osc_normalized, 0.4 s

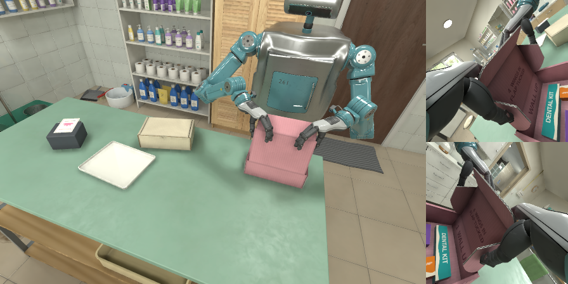R 504 -80 965, 28 33 -90, 61 66 43, 74, tips 14 2 124, 21 91 125, 4 91 125. L 505 82 965, 29 -33 -90, -60 67 -44, 75, tips 13 -2 124, 21 -91 126, 4 -91 126. Base. Camera 1192 -54 1465, -74 -23 -63, -32 95 3

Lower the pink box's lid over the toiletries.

[-0.215, -0.016, -0.136, 0.430, -0.008, 0.469, -0.52, 0.009, 0.001, -0.002, 0.000, 0.000, 0.000, 0.000, 0.000, 0.000, -0.211, 0.016, -0.132, -0.419, 0.002, -0.468, -0.41, 0.006, -0.037, -0.002, 0.000, 0.015, 0.000, 0.000, 0.012, -0.007, 0.000, 0.000, 0.000]
